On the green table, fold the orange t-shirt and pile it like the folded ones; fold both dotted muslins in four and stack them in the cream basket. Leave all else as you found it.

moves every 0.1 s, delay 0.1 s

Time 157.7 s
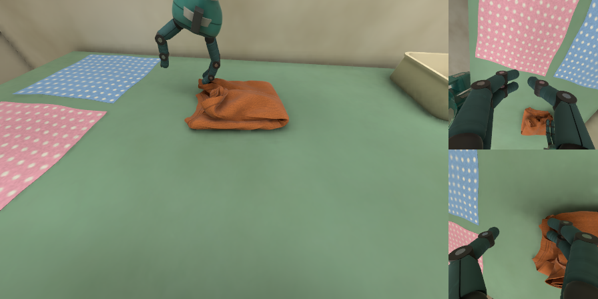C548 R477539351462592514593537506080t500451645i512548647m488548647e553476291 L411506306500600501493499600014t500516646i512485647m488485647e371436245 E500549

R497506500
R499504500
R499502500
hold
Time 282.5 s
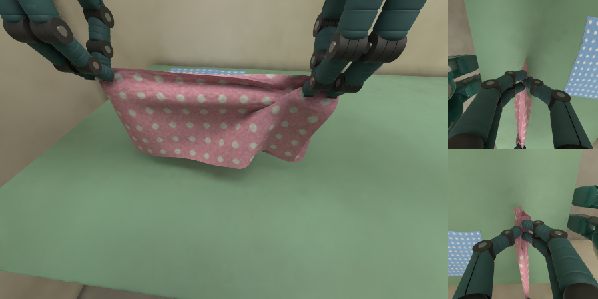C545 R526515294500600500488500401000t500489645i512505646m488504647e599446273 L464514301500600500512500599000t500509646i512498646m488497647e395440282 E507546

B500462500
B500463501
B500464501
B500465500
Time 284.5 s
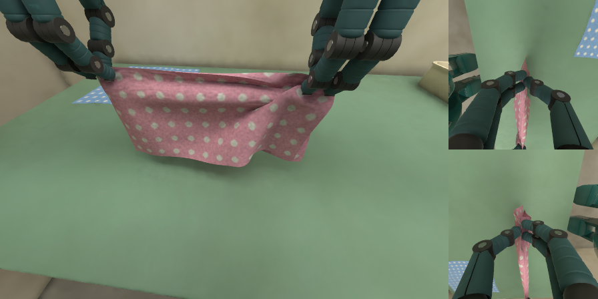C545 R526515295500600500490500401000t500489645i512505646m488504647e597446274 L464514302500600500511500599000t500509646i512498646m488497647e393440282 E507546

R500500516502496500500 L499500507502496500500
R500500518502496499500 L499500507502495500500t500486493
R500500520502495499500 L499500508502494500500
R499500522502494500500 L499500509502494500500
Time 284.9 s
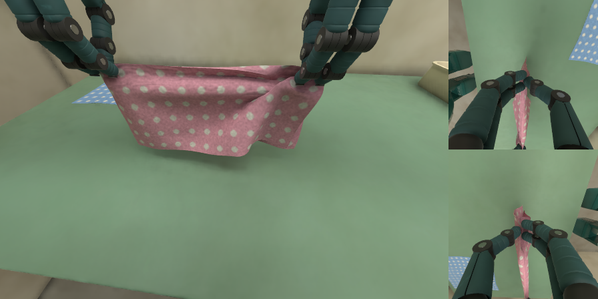C545 R525515303501600503497503400000t500489645i512505646m488504647e594447275 L463514305500600503503497600000t500509646i512498646m488497647e393440282 E507546

R499500524503493501500 L499500510502494500500
R499500526503493500500 L499500511503493500500
R499500527503492500500 L500500511503492500500
R499500528504492500500 L500501511503492500500
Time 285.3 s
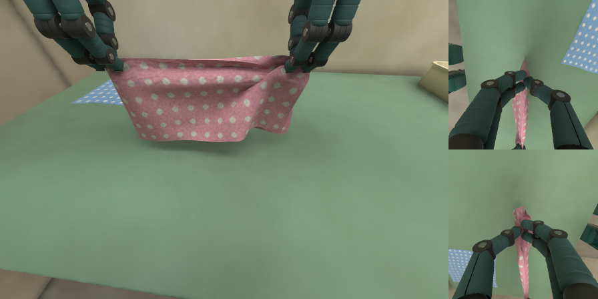C545 R525515314500600506507506400000t500489645i512505646m488504647e591448277 L463514310500600507493493600000t500509646i512498646m488497647e394440283 E507546

R499500530504492501500 L501501511503492501500
R499500531504491501500 L502500511504491501500
R498501530504491501500 L502500511504491501500
R498500529504491501500 L501500511504491501500
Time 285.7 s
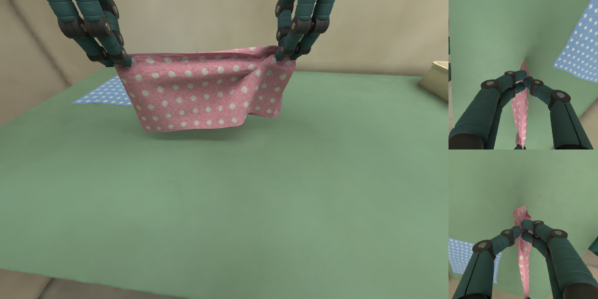C545 R524515327497599511520512403000t500489645i512505646m488504647e587450279 L463514315498599512480488597000t500509646i512498646m488497647e396441284 E507546

R498500528504492501500 L502500510503492501500
R498500527504492501500 L503500509503492501500
R498501525503492501500 L503501508503492501500
R498501524503493501500 L503501508503493501500
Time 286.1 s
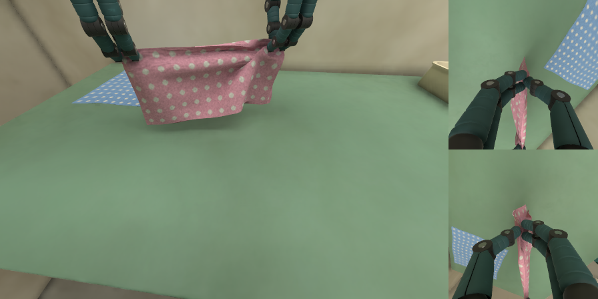C545 R523515338495599515531516406000t500489645i512505646m488504647e583452280 L464514319495599515470484594000t500509646i512498646m488497647e398441286 E507546

R498501522504493501500 L503501508503493501500
R498500521504493501500 L503501507504493502500
R499500520504493501500 L504501506504493502500
R498501519503494501500 L504500506503493501500
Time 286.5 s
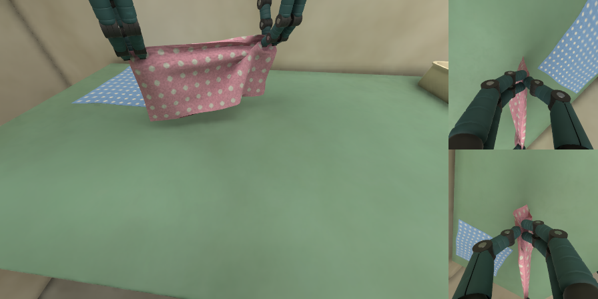C545 R522515348491598519540521411000t500489645i512505646m488504647e579454282 L465515322491598519460479589000t500509646i512498646m488497647e402441288 E507546

R498501518503494502500 L504501506502494501500
R498500516503494502500 L503501506503495502500e510497504
R499500515503495501500 L504501505503495502500
R499501514504496501500 L504501503503495502500
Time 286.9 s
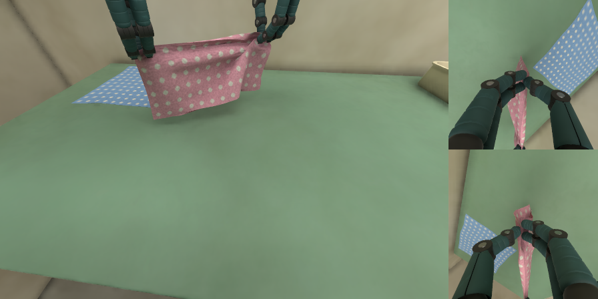C545 R521516355487597522548525416000t500489645i512505646m488504647e575456283 L467515325487597523452474584000t500509646i512498646m488497647e406441290 E507546

R499502512503496502500 L503502503503495502500
R499501511503496502500 L503501504503496501500
R499501510503496502500 L503501503502496501500
R499501509503496502500 L503501502502496502500
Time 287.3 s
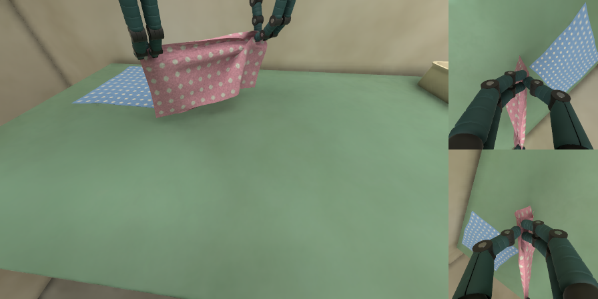C545 R520516361483595525553530421000t500489645i512505646m488504647e572458284 L469515327483595526447469579000t500508646i512498646m488497647e409441291 E507546

R499501508503497502500 L503501502502497502500
R499501507502498502500 L502502502503498502500
R499502506502498502500 L501502501503498502500
R499502505503498501500 L501502501502498502500
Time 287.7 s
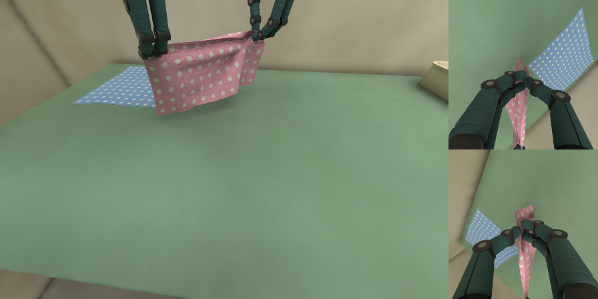C545 R520517365479594528555535424000t500489645i512505646m488504647e571460284 L470516328479594528445465575000t500508646i512498646m488497647e413441293 E507546

R500501503503498501500 L502502501502498502500
R501501502502499502500 L502502500502499502500
R501502501502499502500 L501502499502499502500
R501504500502500502500 L500503499502500501500
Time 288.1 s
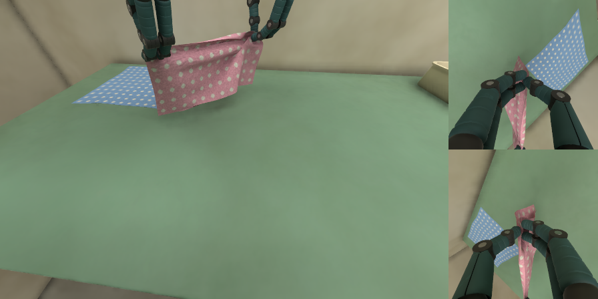C545 R520517366476592531557539427000t500489645i512505646m488504647e572461284 L470517328476592531444461573000t500508646i512498646m488497647e415441294 E507546

R502507498503500502500 L501507497502500501500
R504510496503500502500 L503511495502500502500
R506514493502500502500 L506515492503500502500
R508518491502500502500 L508518491503500502500
